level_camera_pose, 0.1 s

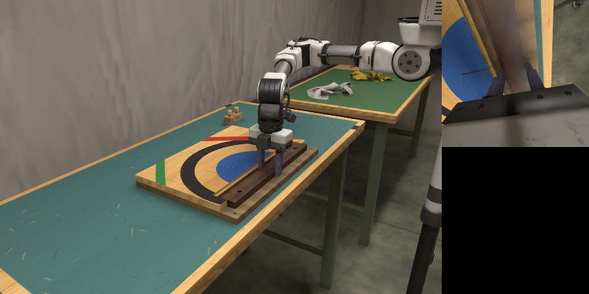R 124 455 913, 1 100 1, 81 0 -59, 42. Base. Camera 488, -1 39 92, 100 3 0
R531614478501600501581500441042 B500500500

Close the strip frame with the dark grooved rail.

R531614478500600501581500442052
